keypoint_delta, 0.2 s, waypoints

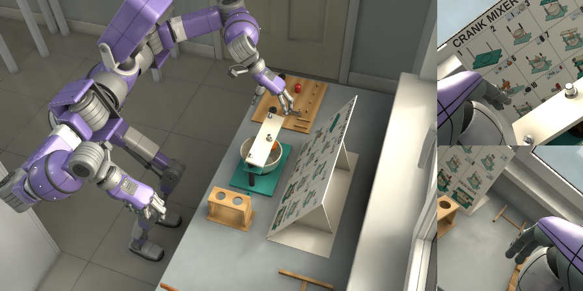R -277 1035 700, 0 100 0, 95 0 -31, 68, tips 15 5 125, 24 88 126, 6 88 125, -10 40 66. L 80 1093 1124, -3 100 -1, -91 -2 40, 96, tips 15 12 123, 24 -104 125, 6 -106 125, -10 -40 66. Base. Camera 1287, -6 75 66, 100 8 0

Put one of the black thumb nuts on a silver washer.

R500500501504500498496500500t500500500i500500500m500500500r500500499 L504511526521502503482498496t500488502i500512501m500511500r500500500 B500500500
